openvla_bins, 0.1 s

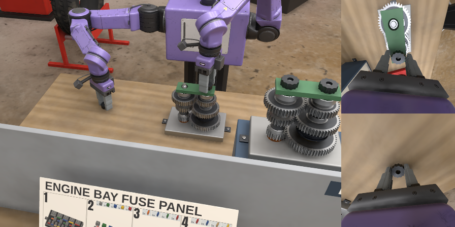R -257 -37 1333, 1 75 66, -69 -47 55, 35. L 120 -96 1119, 1 75 66, 49 -58 65, 44. Base. Camera 1662, -1 -75 -66

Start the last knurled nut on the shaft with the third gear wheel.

128 128 128 128 128 128 1 128 128 128 128 128 128 10 128 128 128
